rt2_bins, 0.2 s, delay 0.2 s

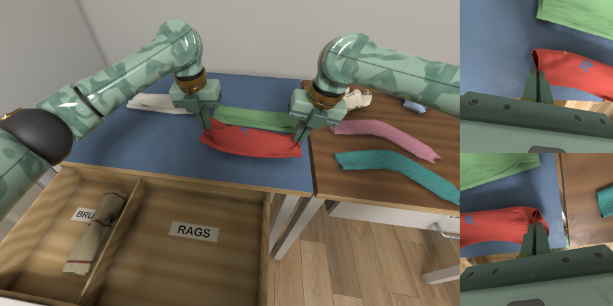R 588 -135 858, 4 13 -99, -9 -99 -13, 3. L 614 109 858, 1 -14 -99, -8 -99 14, 3. Base. Head 5 50. Camera 199 7 1242, 64 6 -77, 9 -100 0

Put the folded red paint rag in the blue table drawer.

0 116 140 129 127 125 130 246 114 141 130 130 124 130 245 128 128 128 128 128
